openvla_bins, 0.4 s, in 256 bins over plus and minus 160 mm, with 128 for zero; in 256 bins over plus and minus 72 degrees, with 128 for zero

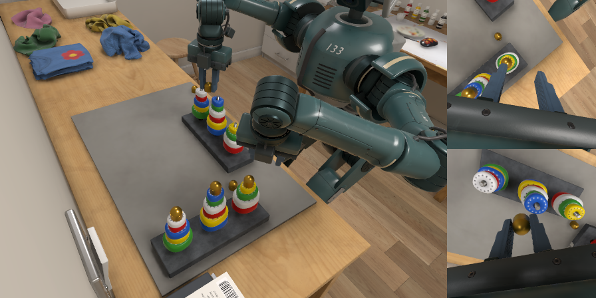R -43 -182 889, -6 72 69, 92 32 -25, 25. L 89 15 637, 7 40 91, 95 25 -18, 43. Base. Camera 700, 6 -72 -69

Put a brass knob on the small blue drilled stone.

139 134 120 128 127 126 0 128 128 128 128 128 128 99 128 128 128
